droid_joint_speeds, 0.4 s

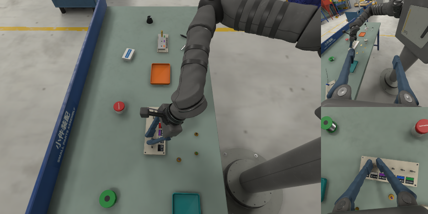R joints 70 68 -85 118 -155 83 48, 546 -368 35, 47 -12 -87, -24 -97 0, 12. L joints 45 38 -12 117 -95 115 -84, 376 115 332, -26 -87 -41, -91 37 -21, 124. Camera 610 -148 673, -22 -44 -87, -88 47 -2

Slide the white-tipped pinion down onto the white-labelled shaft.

[0.06, 0.02, 0.02, 0.04, 0.04, 0.07, -0.05, 0.84, 0.00, 0.00, 0.00, 0.00, 0.00, 0.00, 0.00, 0.00]
